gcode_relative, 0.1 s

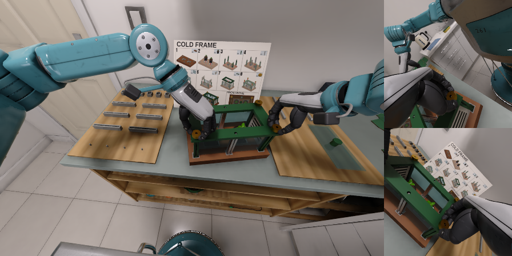R 464 -218 976, -1 0 -100, 97 26 -1, 17, tips 14 30 124, 24 62 125, 6 61 125. L 419 19 976, -1 0 -100, 29 96 0, 17, tips 16 -31 124, 24 -64 125, 6 -62 125. Base. Head 6 49. Camera 190 8 1256, 66 7 -75, 10 -100 0

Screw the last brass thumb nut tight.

T1 G91 G1 X0.0 Y0.0 Z0.0 A0.1 B0.1 C-11.8 S1.7
T2 G91 G1 X0.0 Y0.0 Z0.0 A-0.4 B-0.5 C-11.7 S2.5
T2 M100 (thumb) -1.6 0.4 -0.2
